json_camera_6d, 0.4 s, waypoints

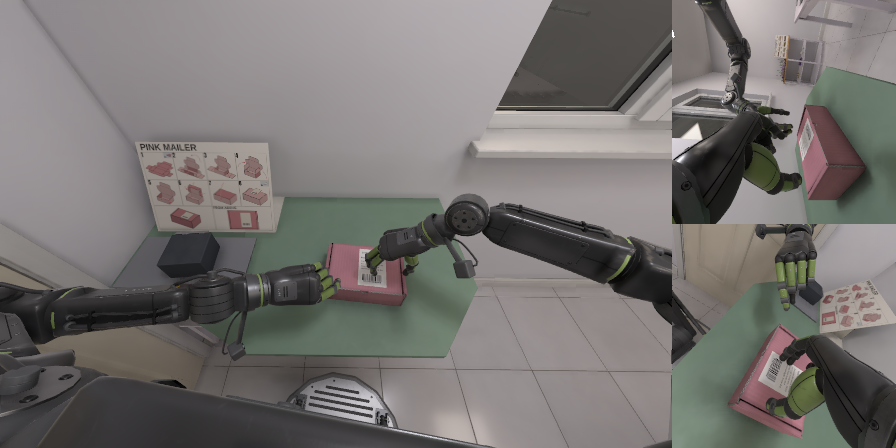R 133 114 552, 1 66 75, -99 -8 8, 62, tips 15 8 124, 24 84 125, 6 86 126, -10 40 66, -22 39 60. L -33 129 514, 38 -5 92, -93 0 38, 39, tips 15 -10 125, 15 -84 125, 6 -44 74, -10 -40 66, -21 -39 60. Base. Head 9 49. Camera 1405, 0 -66 -75
{"right": {"position": [0.133, 0.114, 0.552], "rotation": [-0.107, 0.750, -0.652, -0.994, -0.076, 0.075], "gripper": 0.062, "thumb": [0.015, 0.008, 0.124], "index": [0.024, 0.084, 0.125], "middle": [0.006, 0.086, 0.126], "ring": [-0.010, 0.040, 0.066], "little": [-0.022, 0.039, 0.060]}, "left": {"position": [-0.033, 0.129, 0.514], "rotation": [0.017, 0.999, 0.049, -0.925, -0.002, 0.380], "gripper": 0.039, "thumb": [0.015, -0.010, 0.125], "index": [0.015, -0.084, 0.125], "middle": [0.006, -0.044, 0.074], "ring": [-0.010, -0.040, 0.066], "little": [-0.021, -0.039, 0.060]}, "base": [0.000, 0.000, 0.000], "head": [0.149, 0.849]}

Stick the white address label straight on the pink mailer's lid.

{"right": {"position": [0.210, 0.108, 0.534], "rotation": [-0.106, 0.748, -0.656, -0.994, -0.075, 0.075], "gripper": 0.060, "thumb": [0.015, 0.009, 0.124], "index": [0.024, 0.085, 0.125], "middle": [0.007, 0.085, 0.126], "ring": [-0.010, 0.040, 0.066], "little": [-0.021, 0.039, 0.060]}, "left": {"position": [-0.092, 0.103, 0.510], "rotation": [0.017, 0.999, 0.049, -0.926, -0.003, 0.378], "gripper": 0.040, "thumb": [0.015, -0.009, 0.125], "index": [0.015, -0.085, 0.125], "middle": [0.006, -0.044, 0.074], "ring": [-0.010, -0.040, 0.066], "little": [-0.021, -0.039, 0.060]}, "base": [0.000, 0.000, 0.000], "head": [0.147, 0.849]}
